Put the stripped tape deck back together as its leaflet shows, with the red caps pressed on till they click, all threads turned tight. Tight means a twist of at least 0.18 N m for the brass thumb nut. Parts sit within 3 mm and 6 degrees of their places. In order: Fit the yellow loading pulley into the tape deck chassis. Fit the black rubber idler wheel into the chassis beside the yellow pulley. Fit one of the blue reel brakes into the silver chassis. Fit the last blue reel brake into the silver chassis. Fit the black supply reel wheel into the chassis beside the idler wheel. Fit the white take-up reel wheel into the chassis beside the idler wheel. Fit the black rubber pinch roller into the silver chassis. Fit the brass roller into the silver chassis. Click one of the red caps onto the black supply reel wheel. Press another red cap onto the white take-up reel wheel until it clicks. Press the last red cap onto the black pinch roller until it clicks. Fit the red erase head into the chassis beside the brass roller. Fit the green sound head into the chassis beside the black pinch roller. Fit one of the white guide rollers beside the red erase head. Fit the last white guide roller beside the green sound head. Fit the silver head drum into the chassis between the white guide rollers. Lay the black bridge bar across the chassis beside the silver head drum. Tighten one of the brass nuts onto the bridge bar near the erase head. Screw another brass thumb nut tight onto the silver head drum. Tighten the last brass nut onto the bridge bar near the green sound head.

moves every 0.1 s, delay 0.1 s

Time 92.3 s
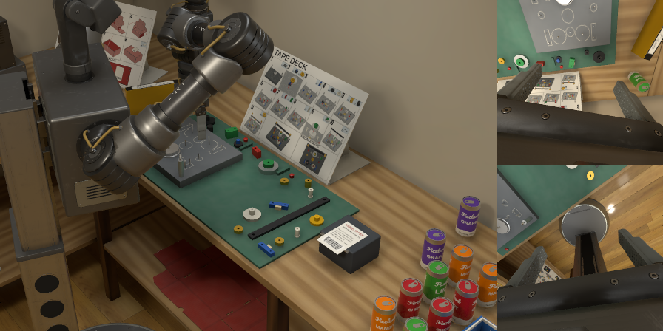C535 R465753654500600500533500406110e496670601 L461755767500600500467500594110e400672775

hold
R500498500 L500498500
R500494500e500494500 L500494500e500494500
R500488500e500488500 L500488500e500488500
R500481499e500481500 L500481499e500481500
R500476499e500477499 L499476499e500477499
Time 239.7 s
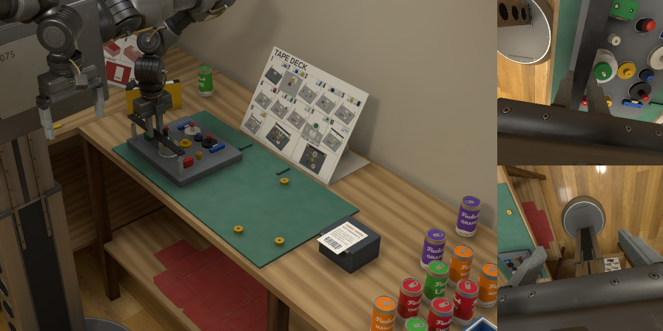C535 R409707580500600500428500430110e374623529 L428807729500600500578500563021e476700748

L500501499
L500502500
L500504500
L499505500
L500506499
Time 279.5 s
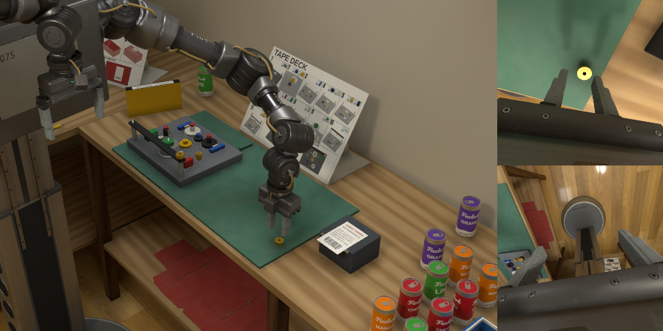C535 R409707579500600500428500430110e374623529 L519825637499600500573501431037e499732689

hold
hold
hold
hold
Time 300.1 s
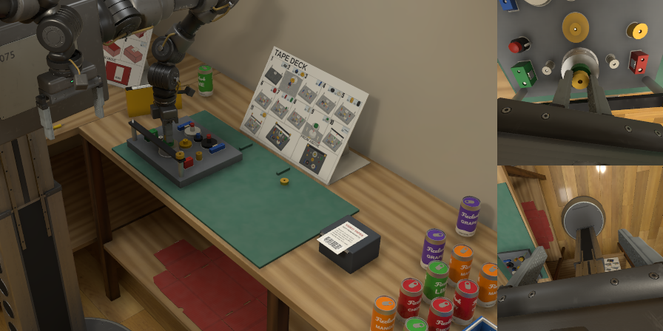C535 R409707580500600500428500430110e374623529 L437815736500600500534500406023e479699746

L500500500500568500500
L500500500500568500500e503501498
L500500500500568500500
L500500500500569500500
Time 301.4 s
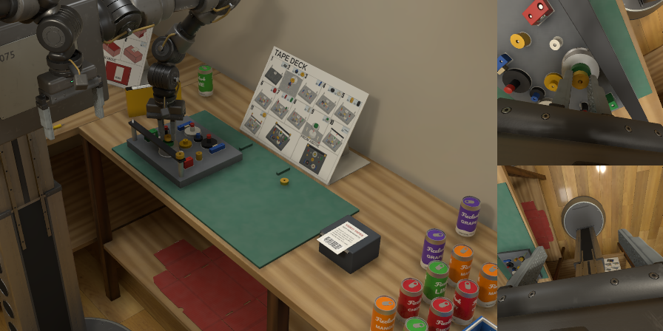C535 R409707580500600500428500430110e374623529 L437815736500600500401500514023e479699746

L500500500500476500500
L500500500500456500500
L500500500500440500500
L500500500500433500500
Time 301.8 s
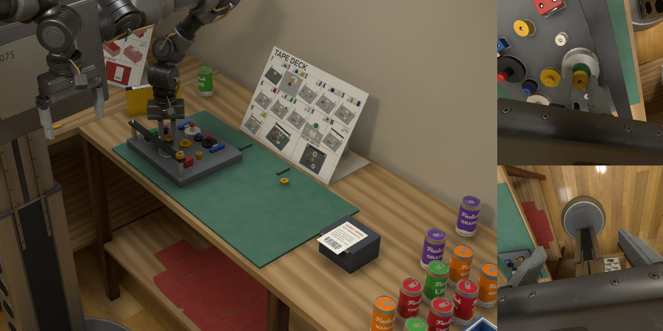C535 R409707580500600500428500430110e374623529 L437815736500600500401500486024e479699746

L500500500500432500500
L499500500500432500500
L499500500501430500500
L500500500501431500500
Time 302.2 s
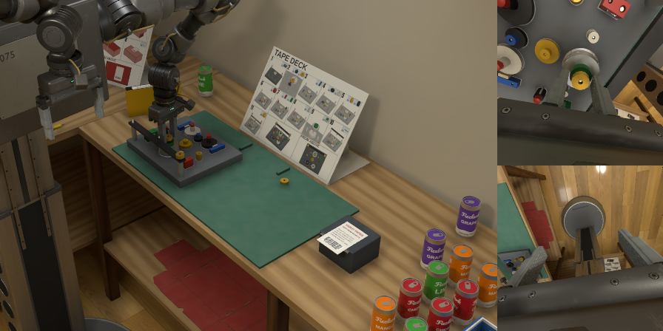C535 R409707580500600500428500430110e374623529 L437816737500600500448500415034e479699746

L500499499500431500500
L500499500500431499500
L499500500500431500500
L500500500501431500500
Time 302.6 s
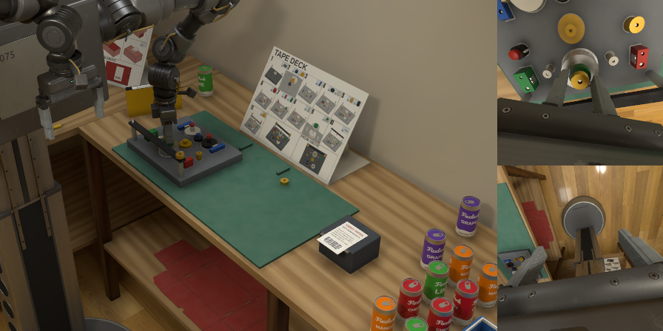C535 R409707580500600500428500430110e374623529 L437815736500600500534500406034e479699746

L500500500500431500500
L500500500501432500500
L500500500500432500500
L500500500500431500500
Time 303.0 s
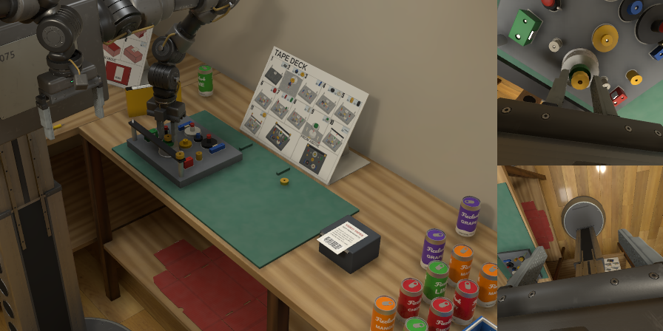C535 R409707580500600500428500430110e374623529 L437815737500600500595500468034e479699746

L500499500500431499500
L499500500501431500500
L499500500500431500500
L500500500500432500500
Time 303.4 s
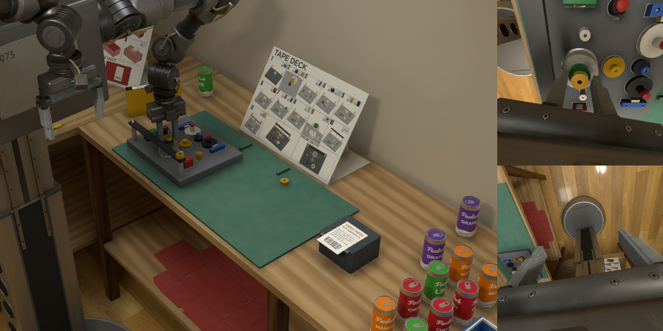C535 R409707580500600500428500430110e374623529 L437815737500600500584500555034e479699746

L500500500500431500500
L500500500500432500500
L500500500500431500500
L500499500500431500500
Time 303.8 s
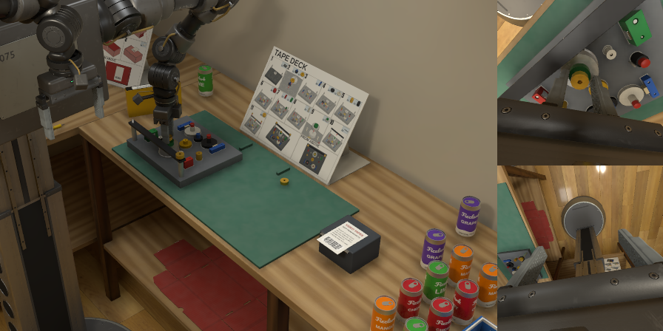C535 R409707580500600500428500430110e374623529 L437816736500600500521500598034e479699746

L500499500501445500500
L500500499501469500500
L500500499500490499500
hold
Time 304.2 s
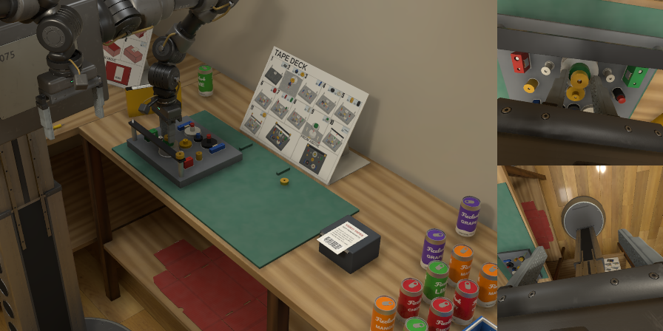C535 R409707580500600500428500430110e374623529 L437815737500600500445499583034e479698746

L499500500500500500500
L500500500
hold
L500500500500500500466
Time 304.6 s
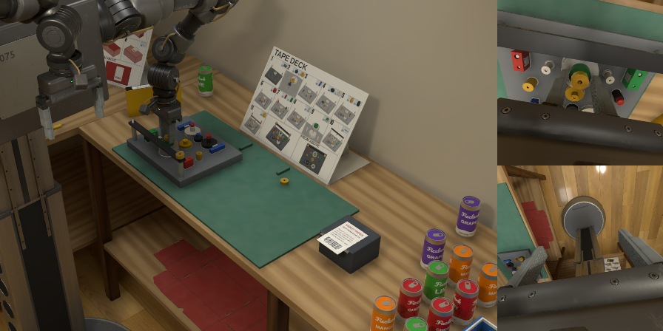C535 R409707580500600500428500430110e374623529 L437815736500600500441500581034e479699746

L500500500500501500500
L500500500500503500500
L500500500500509500500
L500500500500517500500
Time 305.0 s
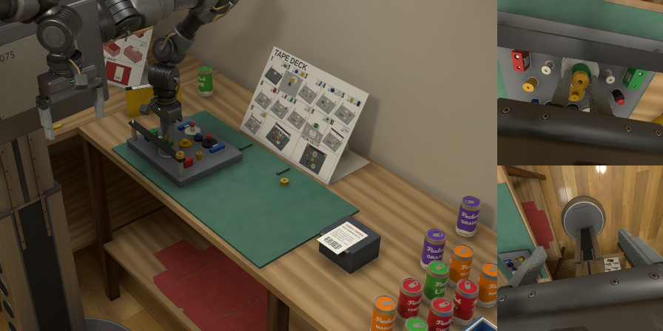C535 R409707580500600500428500430110e374623529 L437816736500600501443499582025e479699746

L500500500500536500500
L500500500500553500500
L500500500499565500500
L500500500500568501500
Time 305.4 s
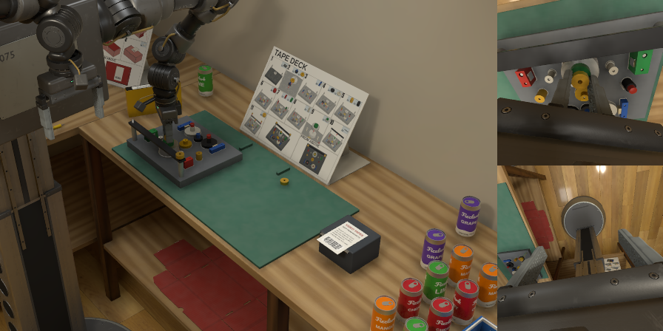C535 R409707580500600500428500430110e374623529 L437816736500600501480499598025e478699746

L500500500500569501500
L500500500500568500500
L500500500500569500500
L500500500500568500500
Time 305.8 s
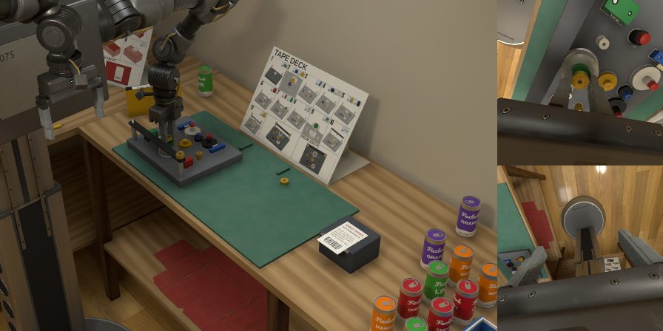C535 R409707580500600500428500430110e374623529 L437816736500600500554500584025e479699746

L500500500500568500500
L500500500500568501500
L500500500500568501500
L500500500500569501500
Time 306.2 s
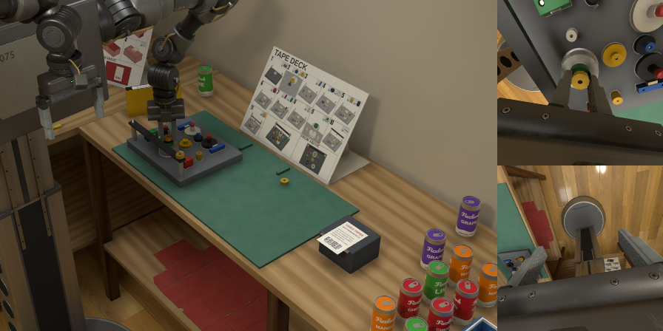C535 R409707580500600500428500430110e374623529 L437816736500600500600500500025e478699746

L500500500500569500500
L500500500500568500500
L500500500500568500500
L500500500500569500500
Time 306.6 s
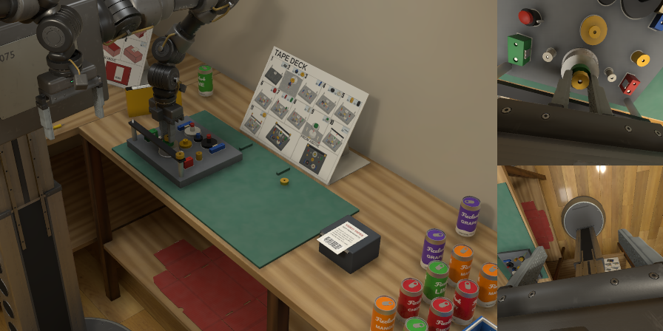C535 R409707580500600500428500430110e374623529 L437816736500600500563500422025e479699746

L500500500500569501500
L500500500500568501500
L500500500500568500500
L500500500500568500500
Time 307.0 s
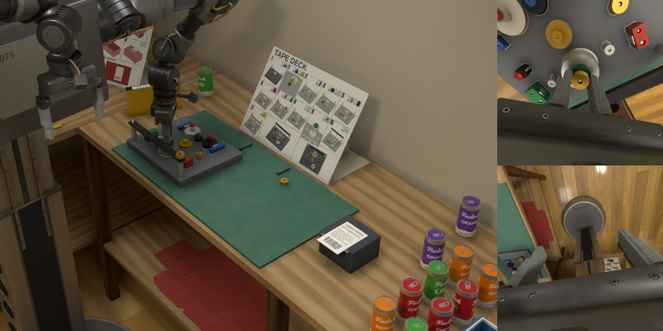C535 R409707580500600500428500430110e374623529 L437816736500600500478500402025e479699746

L500500500500568500500
L500500500500568500500
L500500500500569501500e503501497
L500500500500565501500
